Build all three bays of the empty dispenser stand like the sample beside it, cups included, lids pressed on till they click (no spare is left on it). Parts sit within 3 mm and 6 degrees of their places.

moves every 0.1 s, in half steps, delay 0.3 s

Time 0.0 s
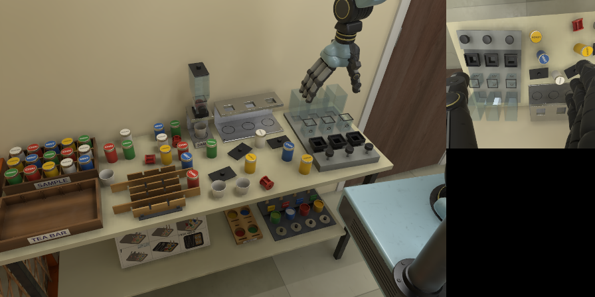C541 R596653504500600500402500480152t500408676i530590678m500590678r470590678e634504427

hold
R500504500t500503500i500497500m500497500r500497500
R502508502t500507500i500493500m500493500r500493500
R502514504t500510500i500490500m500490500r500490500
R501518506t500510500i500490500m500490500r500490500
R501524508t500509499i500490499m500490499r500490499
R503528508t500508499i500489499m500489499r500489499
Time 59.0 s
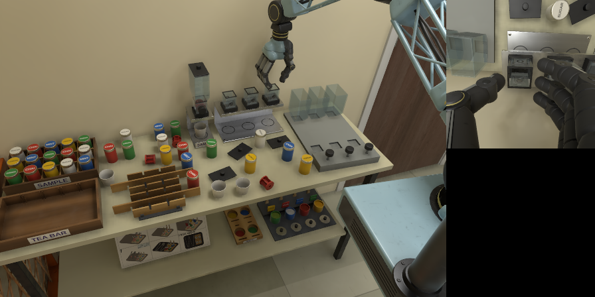C541 R557677562499600501405500469043t500465676i530531678m500532678r470532678e609554472

R485542388498492502500t500502500i500499500m500499500r500499500
R483544390498492502500t500501500
R483544390496492502500
R483544390496492502500
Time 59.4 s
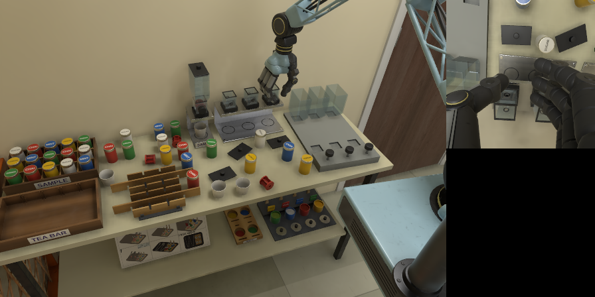C541 R557682540498600500407498463035t500470676i530528678m500528678r470528678e611542464

R483544392498492502500
R481544392498492502500
R481544392498490502500
R483544392498490502500
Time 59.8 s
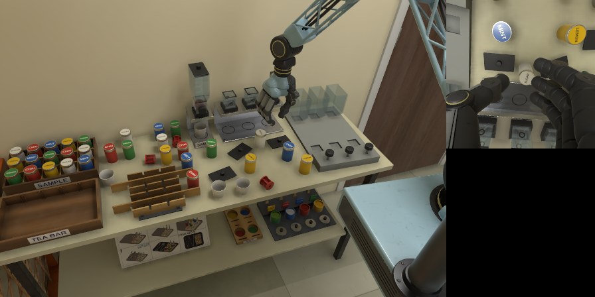C541 R553692516497600499409496458033t500471676i530527678m500527678r470527678e608536460

R483544390498492502500
R481542396498492502500
R484538404498494502500
R488530425500494502500
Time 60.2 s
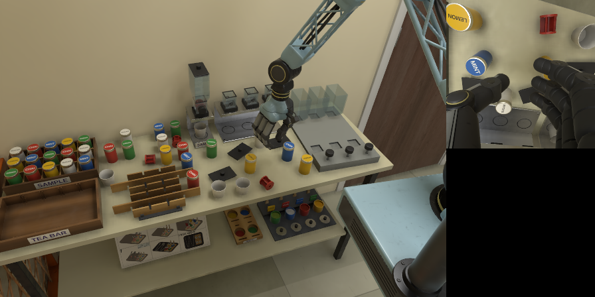C541 R549701493495600498412495452033t500471676i530527678m500527678r470527678e601534456

R492520447500496502500
R496510474
hold
hold
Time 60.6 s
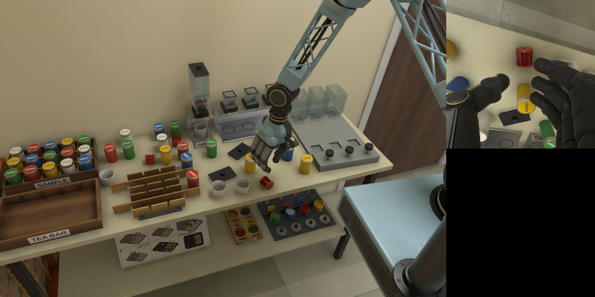C541 R546709473494600497415493448033t500471676i530527678m500527678r470527678e591534452

R500500500
R500502500
R500516500498496504500
R502532500496492506500
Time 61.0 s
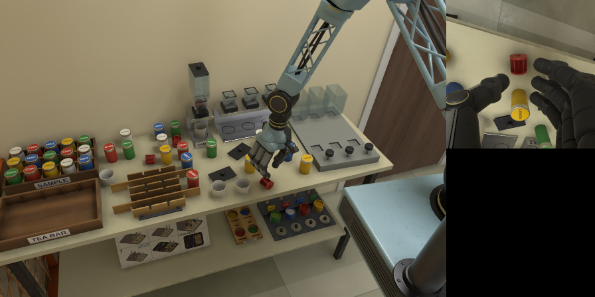C541 R545711470494600497415493448033t500471676i530527678m500527678r470527678e590535451

R506546501493492507500
R502548500493492507500
R502544500496494506500
R502538502498498504500
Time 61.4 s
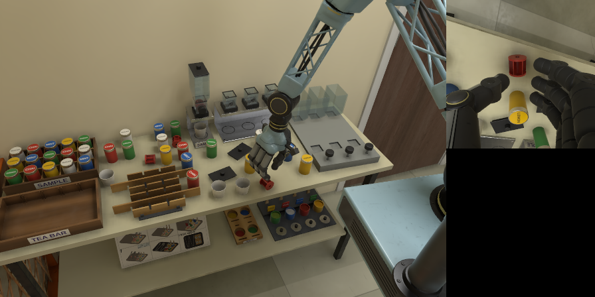C541 R545714470492600495417491445033t500471676i530527678m500527678r470527678e591538455

R500534500
R500530500t500501500i500499500m500498500r500499500
R500518500t500505500i500495500m500495500r500496500
Rm500495500
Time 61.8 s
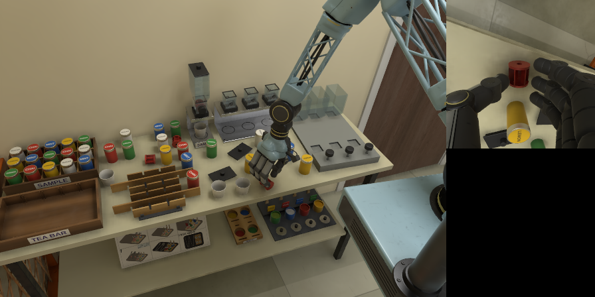C541 R546724470489599491420485442033t500471676i530527678m500527678r470527678e594547463

Rt500505500i500495500m500495500r500496500
Rt500505500i500495500m500495500r500496500
Rt500505500i500495500m500495500r500496500
Rt500501500i500495500m500499500r500496500
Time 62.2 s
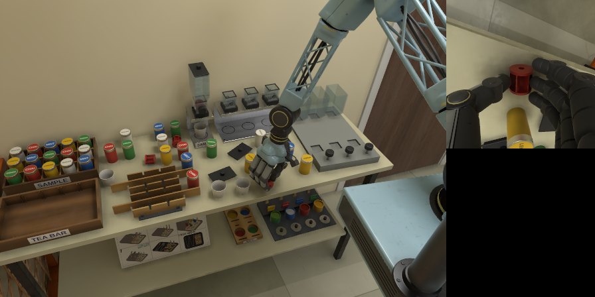C541 R546728470488599491419485443026t500474676i530524678m500523678r470524678e593550464

Rt500499500i500495500r500496500
Ri500495500r500496500
Ri500495500r500496500
Ri500495500r500496500
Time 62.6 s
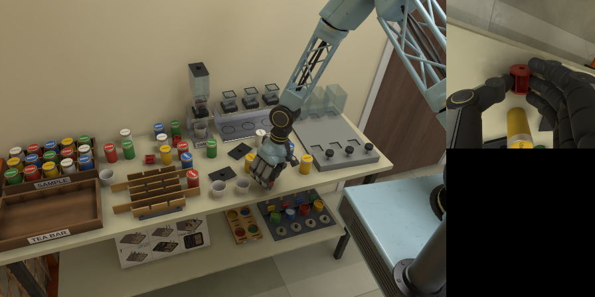C541 R546728470488599491419485443021t500477676i530518678m500521679r470520678e593550464

Ri500495500r500496500
Ri500495500r500496500
Ri500495500r500496500
Rr500495500
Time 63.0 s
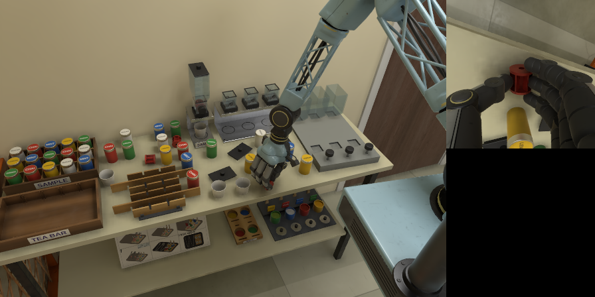C541 R546728470488599491419485443022t500476676i530513678m500521679r470516678e593550464

Rr500495500
Rt500501500m500499500r500499500
Rt500504499i500499499m500497499
Rt500507498i500497499m500495499r500499499
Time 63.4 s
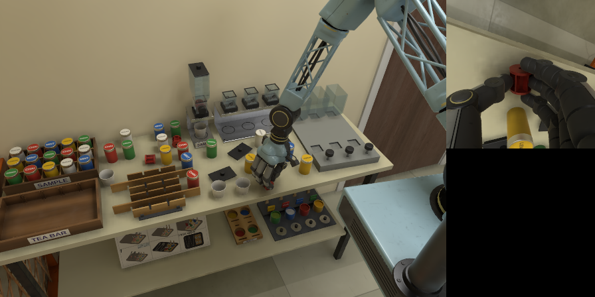C541 R546728470488599491419485443022t500476676i530507678m500521679r470511678e593550464

Rt500509497i500496498m500494498r500498498
R500498500
R500484502
R501466508t500506498i500498500m500493498r500499500
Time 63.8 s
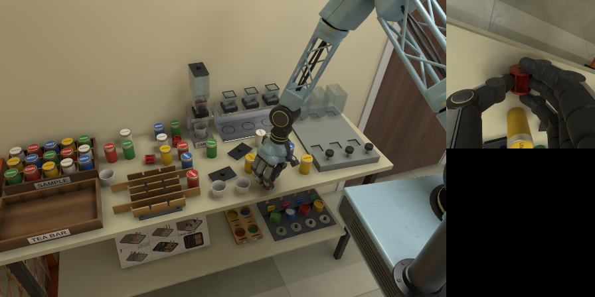C541 R546728470488599491419485443018t500479675i530505677m500521679r470509678e593550464

R508448525500502500500
R512438545500504498500
R516434566500506496500m500492497r500499500
R518434576502508496500m500491497r500499500e545466490
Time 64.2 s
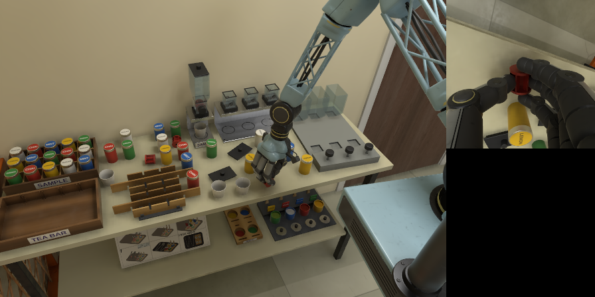C541 R546723471488599491419485443016t500481675i530502676m500521679r470507676e595548463

R521434582502508496500e543472492
R523434588500508496500r500499500e545476494
R524434594500508496500
R524434596502508496500i500499500
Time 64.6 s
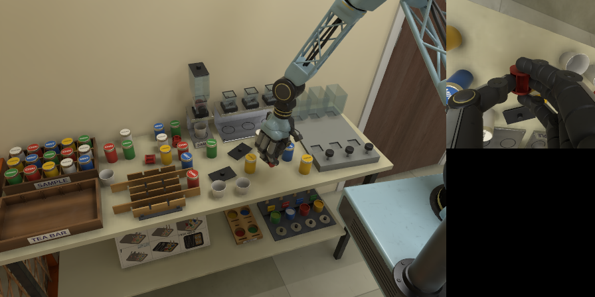C541 R549709485490599493416488447016t500482674i530502676m500521679r470506676e605540461

R524432596502510496500
R524432594502510496500
R524436598502510496500
R519438602503508494500
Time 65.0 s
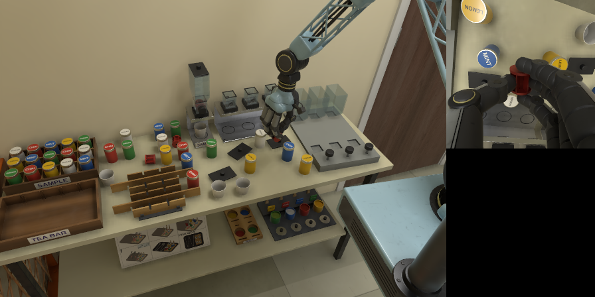C541 R555695505493600495413491451016t500482674i530501676m500521679r470505676e613536460

R513446605504508494500
R509454609504510496500
R500468614504512496500
R492478618504510494500
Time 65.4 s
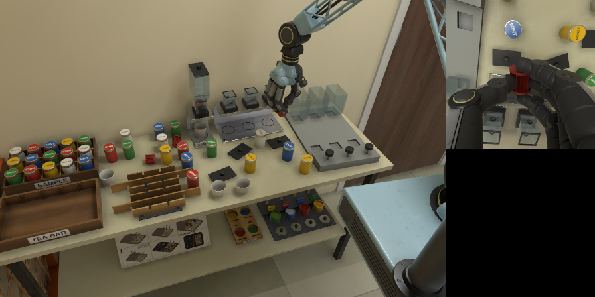C541 R559681526495600496410494457016t500482674i530501676m500521679r470505676e618535461

R483494611504510494500
R477504602504508496500
R479510581504506498500
R483512555504504498500
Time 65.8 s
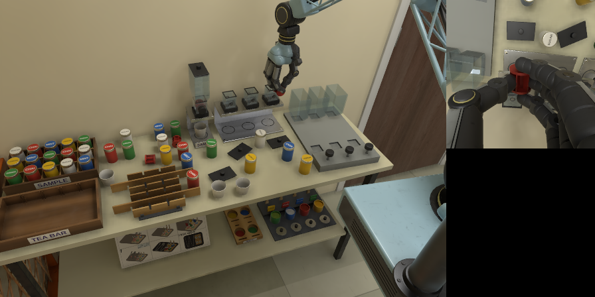C541 R559675551498600499407498464016t500482674i530501676m500521679r470505676e615544467

R490508527
hold
hold
hold
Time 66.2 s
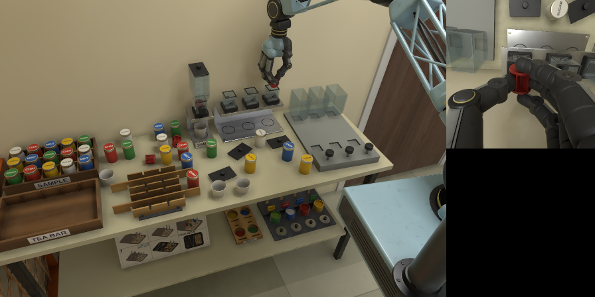C541 R555676566500600500405500468016t500482674i530501676m500521679r470505676e609559474

R500500500
R502504502502502500500
R504508502504502500500
R504510502506500503500
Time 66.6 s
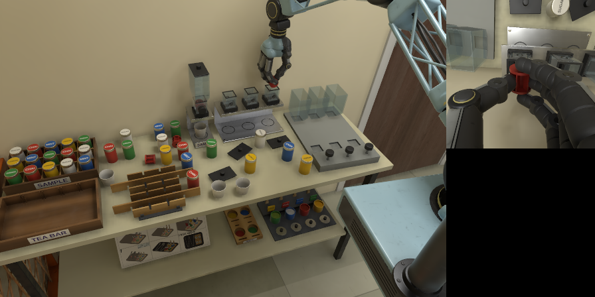C541 R555677566500600501405500468016t500482674i530501676m500521679r470505676e608559474

R504510500
R502510500502500500500
R500510500
R500512500
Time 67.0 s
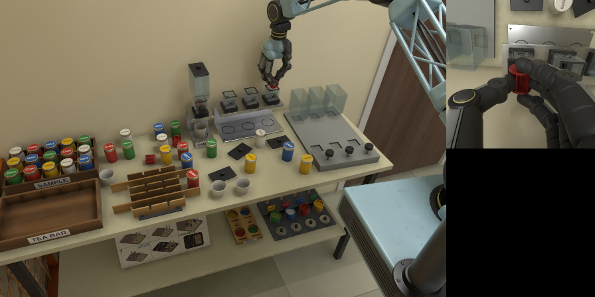C541 R556678567499600504405500469016t500482674i530501676m500521679r470505676e608559474

R502512500
R500512500
R498510500
R500510500
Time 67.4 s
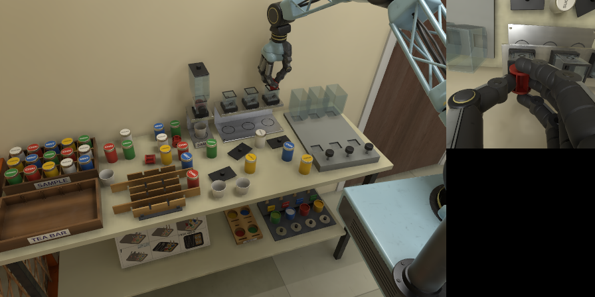C541 R556681567499600504405501469016t500482674i530501676m500521679r470505676e608559474

R502508500
hold
hold
Rt500504499
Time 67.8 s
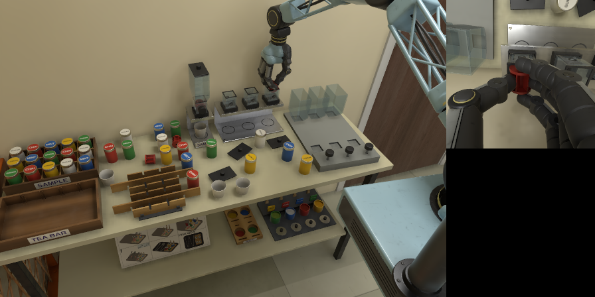C541 R556683567499600504405501469016t500482674i530501676m500521679r470505676e608561475

Rt500502500m500496499
Rt500499500m500501500
Ri500501500r500501500
Rm500501500
Rt500499500i500502500m500501500r500502500
